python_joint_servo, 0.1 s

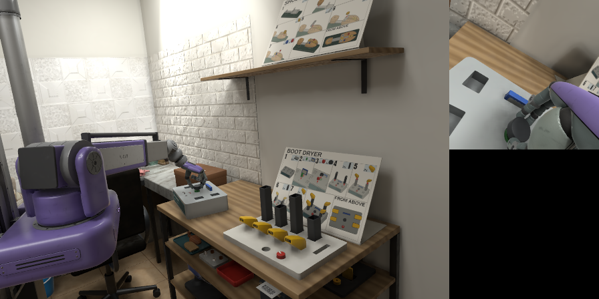R joints -62 82 184 -36 -70 76, 473 586 104, 0 0 -100, 100 -10 0, 28, tips 17 26 121, 24 69 123, 6 69 123, -8 29 64, -17 31 56. Torso joints 698. Camera 237 -778 529, 27 94 -19, 95 -29 -9
arm.servo_j([-1.078, 1.432, 0.184, -0.626, -1.220, 1.333])
arm.gripper.move(0.028)
arm.move_thumb(0.017, 0.026, 0.121)
arm.move_index(0.024, 0.069, 0.123)
arm.move_middle(0.006, 0.069, 0.123)
arm.move_ring(-0.008, 0.029, 0.064)
arm.move_little(-0.017, 0.031, 0.056)
torso.move(0.698)

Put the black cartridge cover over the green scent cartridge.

arm.servo_j([-1.086, 1.426, 0.186, -0.650, -1.229, 1.337])
arm.gripper.move(0.013)
arm.move_thumb(0.018, 0.038, 0.118)
arm.move_index(0.023, 0.063, 0.122)
arm.move_middle(0.006, 0.064, 0.121)
arm.move_ring(-0.009, 0.029, 0.063)
arm.move_little(-0.016, 0.031, 0.057)
